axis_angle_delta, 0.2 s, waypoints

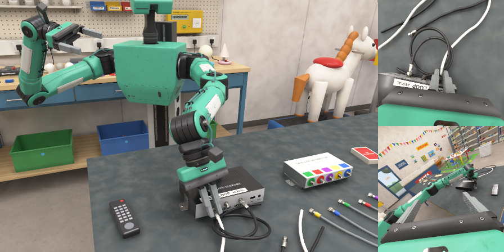R 565 -14 377, 4 98 -19, 95 -10 -31, 110. L 869 477 40, 24 38 -89, 57 -80 -19, 10. Camera 1406 547 492, -89 -23 -40, -25 97 1

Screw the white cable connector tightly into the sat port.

right position: 0.0 0.1 0.0; rotation: 0.06 -0.77 -0.64 0.1
left position: -0.2 0.2 -0.1; rotation: -0.91 -0.41 0.00 17.8; gripper: 0.8
